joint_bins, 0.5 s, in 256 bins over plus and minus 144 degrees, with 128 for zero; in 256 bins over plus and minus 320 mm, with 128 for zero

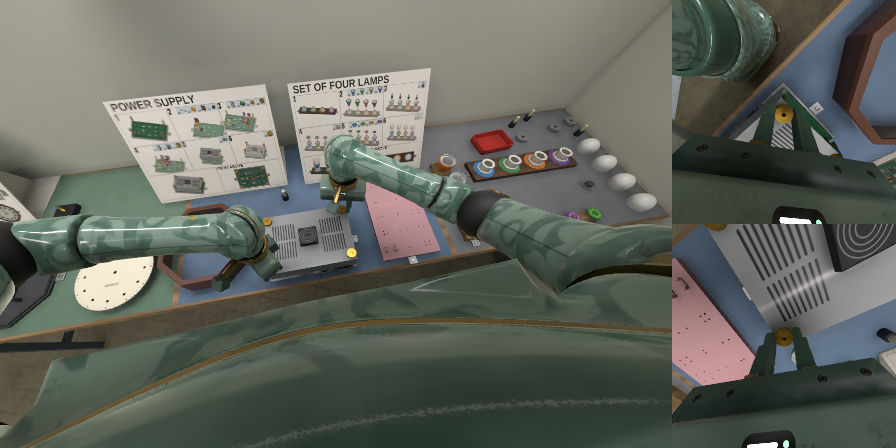R joints 42 20 -58 92 83 -120 -69, 425 -98 74, 0 1 -100, 26 97 1, 24. L joints 66 35 -104 120 82 -93 62, 294 122 73, 0 1 -100, 85 53 0, 23. Torso joints 425. Base. Camera 101 -12 630, 44 -9 -89, -21 -98 0

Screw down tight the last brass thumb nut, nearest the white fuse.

125 126 132 128 126 125 181 33 130 127 125 128 128 130 73 32 128 128 128 128
